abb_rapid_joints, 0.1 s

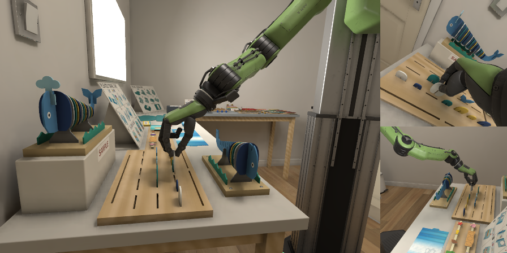R joints 4 40 61 -49 70, 422 -604 91, 4 -10 -99, 39 -92 11, 0, tips 16 42 123, 22 57 125, 4 56 125, -10 40 66. Torso joints 895. Base. Camera 904 -457 250, -96 -22 -18, -23 97 3
MoveAbsJ [4.0,40.3,61.0,-48.5,70.3], vmax, fine, tool0;
g_MoveTo 0.0;
Set_thumb [15.9,42.3,123.4];
Set_index [22.0,56.6,124.8];
Set_middle [4.4,56.2,125.1];
Set_ring [-9.8,40.3,66.2];
Set_torso [895.0];
Set_base [0.0,0.0,0.0];

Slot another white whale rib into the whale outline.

MoveAbsJ [4.2,40.2,60.6,-48.4,70.2], vmax, fine, tool0;
Set_thumb [15.9,50.0,120.7];
Set_index [21.7,52.9,123.4];
Set_middle [3.7,53.2,123.8];
Set_ring [-9.8,40.3,66.3];
Set_torso [901.5];
